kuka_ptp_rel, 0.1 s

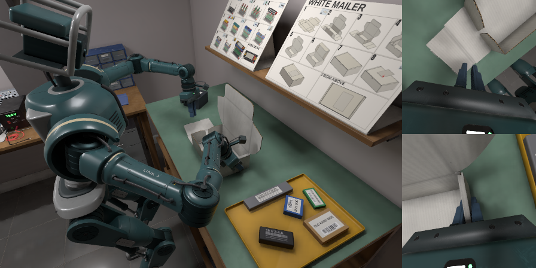R joints 70 46 -90 107 42 -66 71, 531 -187 29, 54 1 -84, 1 -100 -1, 12. L joints 85 44 -87 99 94 -81 2, 470 151 115, -3 -21 -98, -79 -60 15, 10. Torso joints 367. Base. Camera 177 -742 703, 27 75 -61, 92 -39 -8

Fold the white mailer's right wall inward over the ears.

R: PTP_REL {A1 -0.11, A2 0.12, A3 -0.04, A4 0.03, A5 -0.10, A6 0.15, A7 0.03}
R: GRIP(11.8)
L: PTP_REL {A1 0.54, A2 1.55, A3 -0.91, A4 1.08, A5 0.92, A6 1.70, A7 3.19}
L: GRIP(7.5)
